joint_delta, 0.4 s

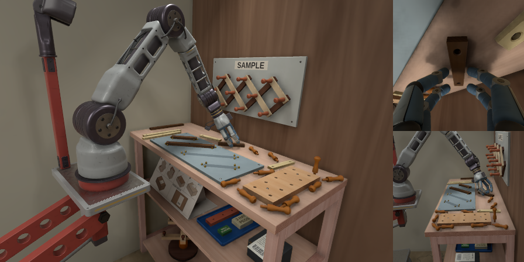R joints -1 34 112 -66 29 22, 894 -104 25, 33 -45 -83, 80 61 -1, 33, tips 18 -25 147, 18 24 146, -18 24 146, -18 -25 147. Torso joints 375. Base. Camera 18 -700 371, 69 67 -28, 70 -71 2

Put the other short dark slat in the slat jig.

R500503501492497509493t500505500i500496501m500495500r500505500 B500500500
